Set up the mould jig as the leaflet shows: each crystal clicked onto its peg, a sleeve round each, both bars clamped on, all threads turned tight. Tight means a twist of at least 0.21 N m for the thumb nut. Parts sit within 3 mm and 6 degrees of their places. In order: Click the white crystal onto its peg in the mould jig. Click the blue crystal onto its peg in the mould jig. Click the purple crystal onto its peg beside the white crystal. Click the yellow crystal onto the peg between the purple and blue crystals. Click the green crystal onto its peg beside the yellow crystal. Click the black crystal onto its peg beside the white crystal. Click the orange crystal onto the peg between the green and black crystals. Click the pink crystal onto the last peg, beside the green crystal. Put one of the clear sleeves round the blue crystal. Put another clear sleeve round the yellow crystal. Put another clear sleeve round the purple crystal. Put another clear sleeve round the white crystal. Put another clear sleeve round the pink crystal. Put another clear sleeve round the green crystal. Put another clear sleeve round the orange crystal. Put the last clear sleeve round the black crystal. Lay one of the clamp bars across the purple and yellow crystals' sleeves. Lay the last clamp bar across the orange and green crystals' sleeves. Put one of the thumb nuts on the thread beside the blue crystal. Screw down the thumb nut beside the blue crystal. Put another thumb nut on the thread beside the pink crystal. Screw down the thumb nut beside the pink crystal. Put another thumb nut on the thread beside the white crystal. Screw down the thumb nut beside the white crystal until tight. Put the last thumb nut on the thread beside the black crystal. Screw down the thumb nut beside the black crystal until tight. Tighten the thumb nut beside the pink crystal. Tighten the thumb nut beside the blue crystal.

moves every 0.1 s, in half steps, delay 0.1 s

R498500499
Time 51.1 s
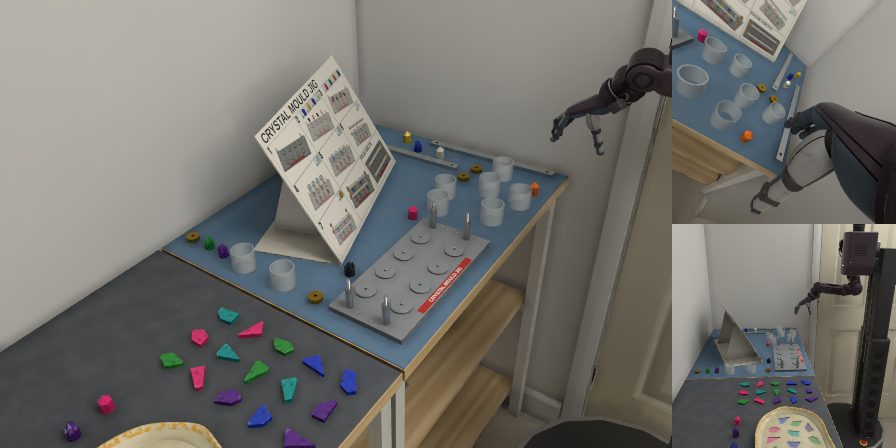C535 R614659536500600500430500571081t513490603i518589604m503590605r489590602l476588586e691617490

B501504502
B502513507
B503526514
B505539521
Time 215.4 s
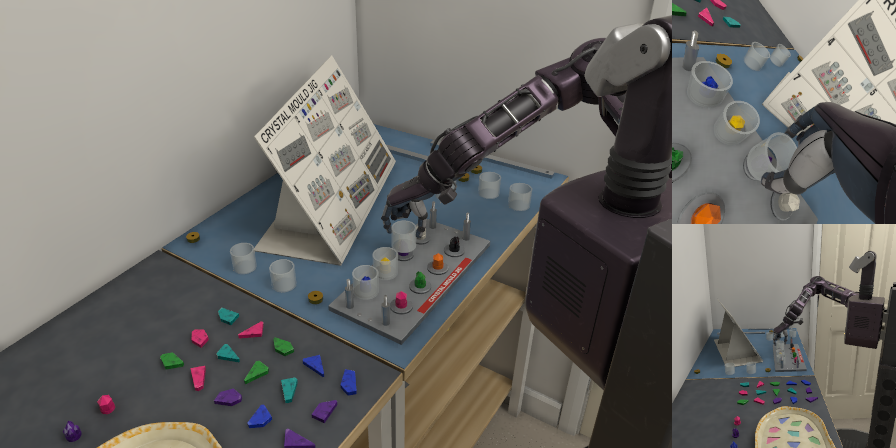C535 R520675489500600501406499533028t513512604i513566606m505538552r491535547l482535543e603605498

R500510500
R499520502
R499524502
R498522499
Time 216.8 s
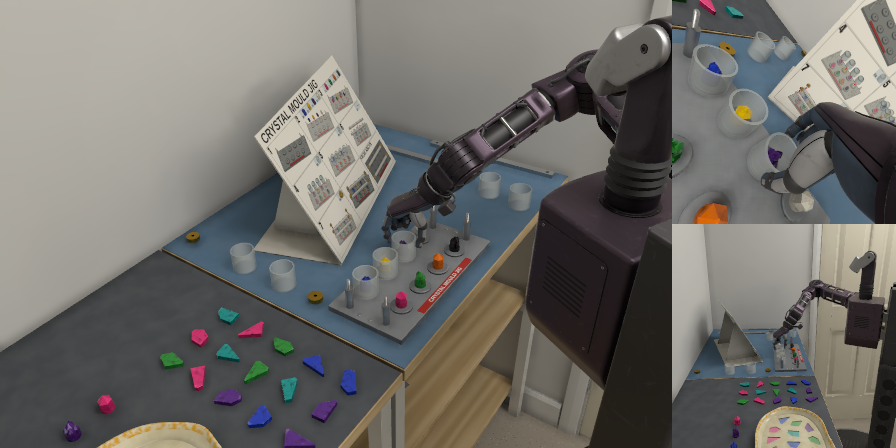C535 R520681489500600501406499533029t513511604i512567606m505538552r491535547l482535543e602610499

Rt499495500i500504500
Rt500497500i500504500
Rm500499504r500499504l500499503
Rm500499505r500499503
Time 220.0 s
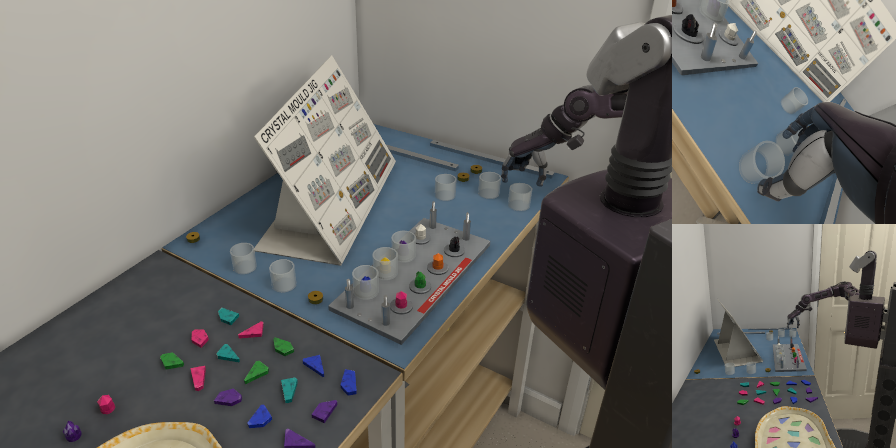C535 R587677533500600500406500533039t513504604i512574606m505537562r491533555l482533550e659616486

R499532497
R499524497
R499512497
hold
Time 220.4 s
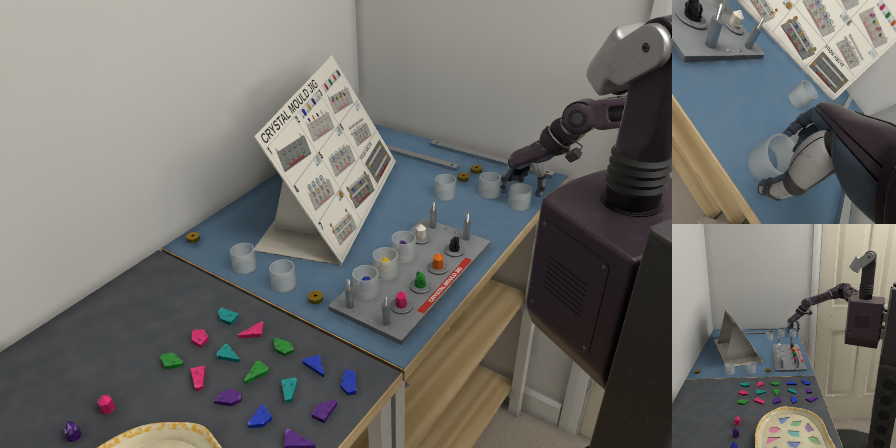C535 R587684532500600500406500533039t513504604i512574606m505537562r491533555l482533550e658619487

hold
Rt500505500i500497500
hold
R498500499t500505500i500497500
Rt500504500i500497500
Rt500504500i500496500
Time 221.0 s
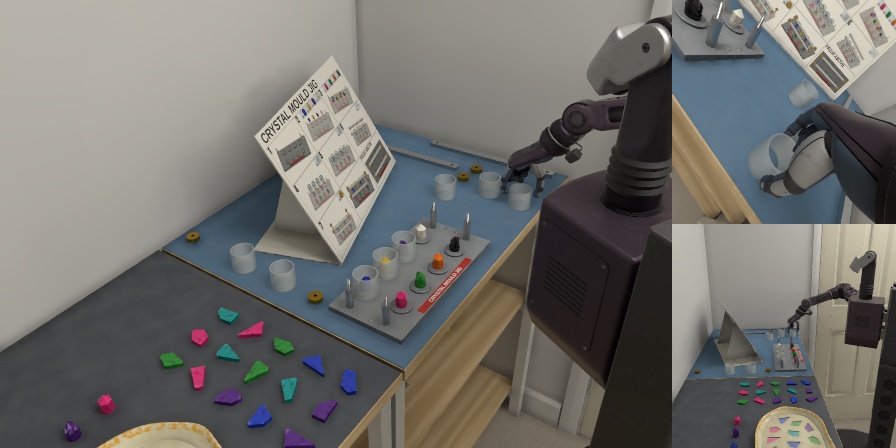C535 R587684533500600500406500533033t513508604i513571606m505537562r491533555l482533550e658619487

R499498497t500504500
Rt500504500i500496500
Rt500501500i500498500
Rt501506499i501494499m500500499r500501499l500500499
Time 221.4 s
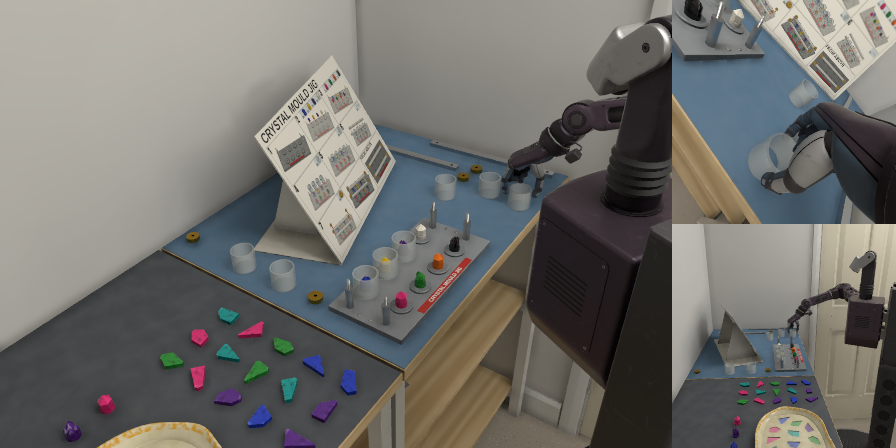C535 R587684532500600500406500533029t513512604i512568606m505537562r491533555l482533550e658619487

Rt501509499i501491499m500500497r500500497l501500498
hold
Rt500510499i501490499m500500497r500500498l501501498
Rm500500497r500500498l501500498
Rr500500498
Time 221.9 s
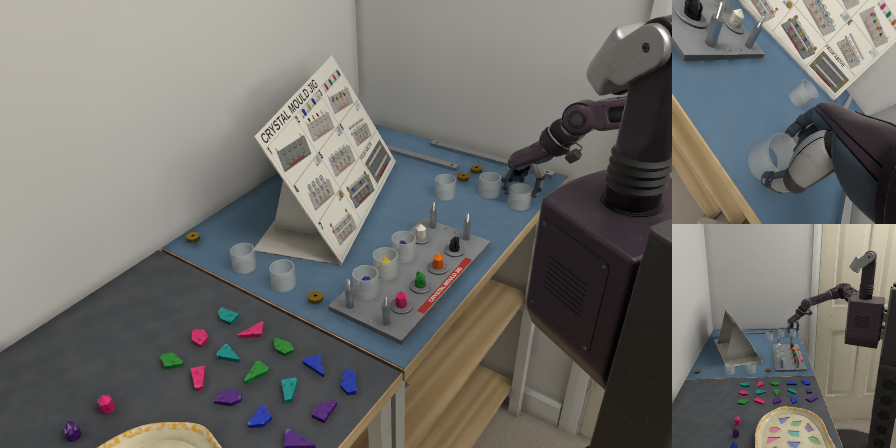C535 R587684532500600500406500533027t513512604i513567605m505537559r492534553l482533548e658619487

Rm500500497r500500498l500500498
R499494497
R495468496m500500498r500500498l500500498e502482496
R490440493m500500498r500500498l500500498
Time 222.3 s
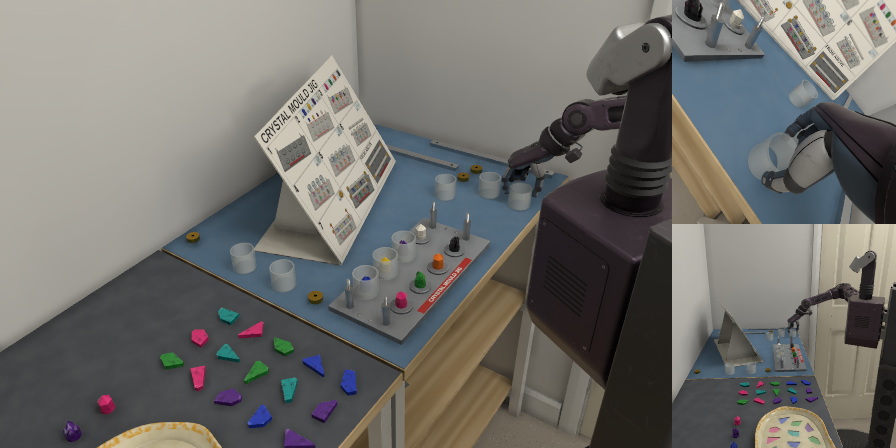C535 R587683532500600500406500533027t513512604i513567605m505537556r492534550l482533545e658619487

R472420485
R454414475
R433424463m500501498r500501499l500501499
R418442454e460454515
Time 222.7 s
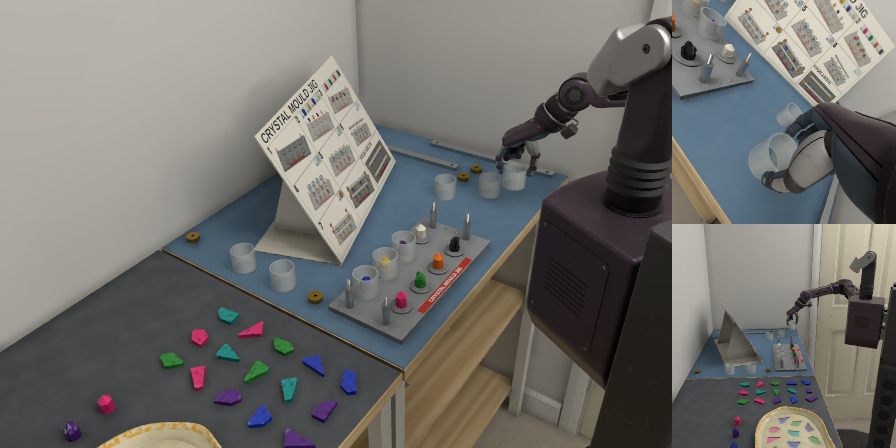C535 R581667529500600500406500533027t513512604i513567605m505537554r492533549l482533544e658612486

R408466450e447454520
R405480448e439462523
R403490448r500501499l500501500e430466523
R402496445e425466521
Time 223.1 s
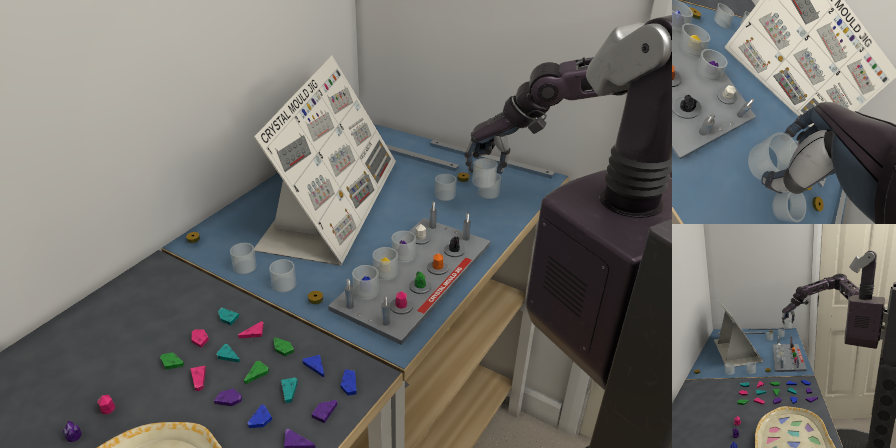C535 R562660519501600500406500533028t513512604i513567605m505538553r492534548l482534543e647603490

R404498446e417468518
R402498445e413470513
R401498447
R408504450
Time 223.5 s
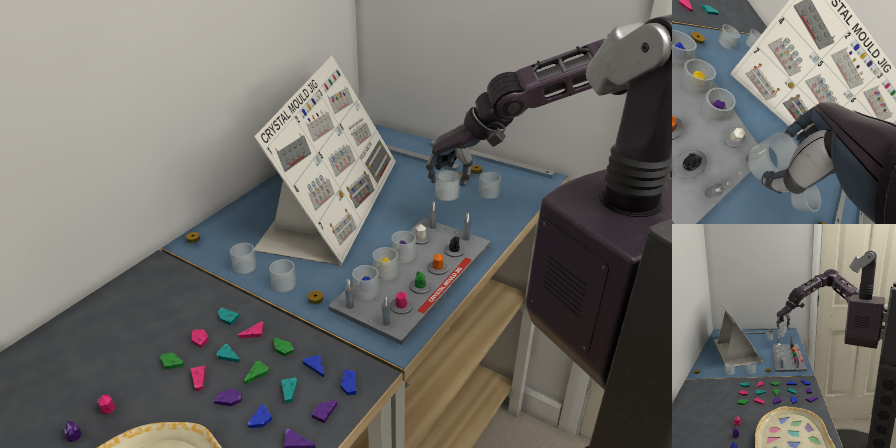C535 R541660508501600500406501533028t513512604i513567605m505538553r492535547l482535543e629596494

R437534465
R469564482
R492572494e478536514
R499560497e486532511
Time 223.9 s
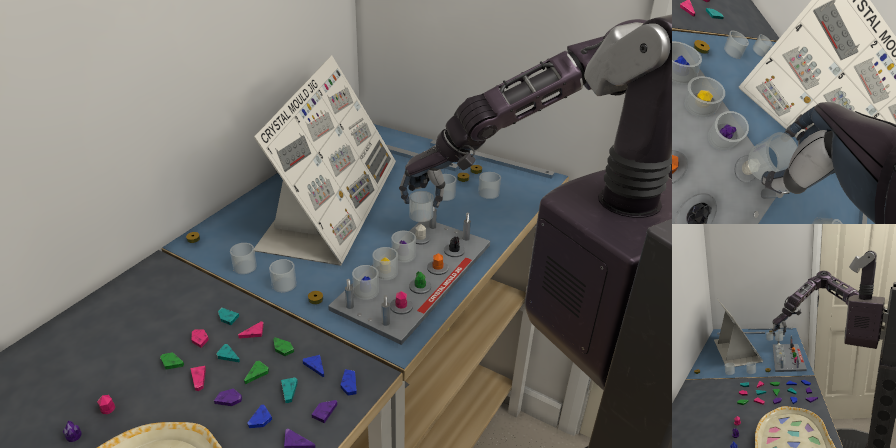C535 R530669502501600500406501533028t513512604i513567605m505538553r492535547l482535543e615598496

R502534496
R500512496
R499500497
hold
